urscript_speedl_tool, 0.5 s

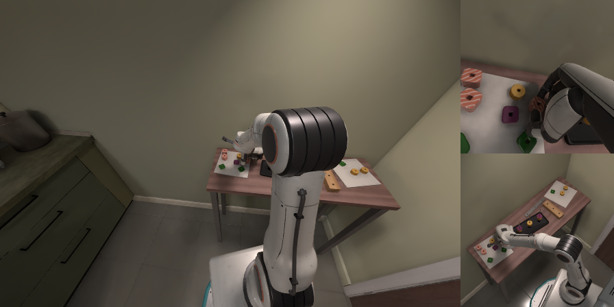R 102 666 641, -7 100 5, 58 0 82, 14, tips 24 41 154, 24 92 156, 9 61 103, -14 57 92, -30 56 83. Base. Camera 682, 0 69 73, 100 0 0

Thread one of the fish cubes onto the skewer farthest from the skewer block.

speedl(in_tool([-0.009, 0.004, -0.050, 0.00, 0.00, -0.04]), a=5)
rq_move(255)
set_thumb([0.002, 0.005, -0.001])
set_index([0.003, -0.005, 0.000])
set_middle([0.000, 0.000, -0.014])
set_ring([0.000, 0.002, -0.013])
set_little([0.001, 0.004, -0.011])
set_base([0.000, 0.000, 0.000])
